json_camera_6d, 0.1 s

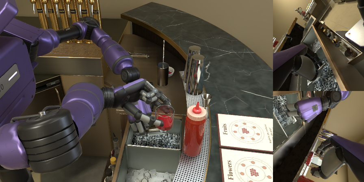R 113 102 1142, 87 48 -9, 38 -55 74, 74, tips 26 29 218, 41 129 220, 11 129 219, -18 75 98, -39 73 89. L 38 232 1531, 35 76 55, 4 -60 80, 9, tips 27 -63 218, 42 -98 219, 11 -98 219, -17 -75 98, -39 -74 89. Camera 1926, -3 -81 -59
{"right": {"position": [0.113, 0.102, 1.142], "rotation": [-0.307, 0.683, 0.663, 0.383, -0.549, 0.743], "gripper": 0.074, "thumb": [0.026, 0.029, 0.218], "index": [0.041, 0.129, 0.220], "middle": [0.011, 0.129, 0.219], "ring": [-0.018, 0.075, 0.098], "little": [-0.039, 0.073, 0.089]}, "left": {"position": [0.038, 0.232, 1.531], "rotation": [-0.938, 0.256, 0.236, 0.039, -0.596, 0.802], "gripper": 0.009, "thumb": [0.027, -0.063, 0.218], "index": [0.042, -0.098, 0.219], "middle": [0.011, -0.098, 0.219], "ring": [-0.017, -0.075, 0.098], "little": [-0.039, -0.074, 0.089]}}

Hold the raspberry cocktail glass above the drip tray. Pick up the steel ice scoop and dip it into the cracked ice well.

{"right": {"position": [0.112, 0.102, 1.141], "rotation": [-0.307, 0.683, 0.663, 0.383, -0.549, 0.743], "gripper": 0.059, "thumb": [0.027, 0.059, 0.213], "index": [0.040, 0.114, 0.216], "middle": [0.011, 0.115, 0.215], "ring": [-0.018, 0.075, 0.098], "little": [-0.038, 0.072, 0.090]}, "left": {"position": [0.038, 0.231, 1.530], "rotation": [-0.938, 0.256, 0.235, 0.038, -0.596, 0.802], "gripper": 0.001, "thumb": [0.029, -0.090, 0.209], "index": [0.039, -0.086, 0.215], "middle": [0.010, -0.082, 0.211], "ring": [-0.018, -0.075, 0.098], "little": [-0.038, -0.074, 0.089]}}
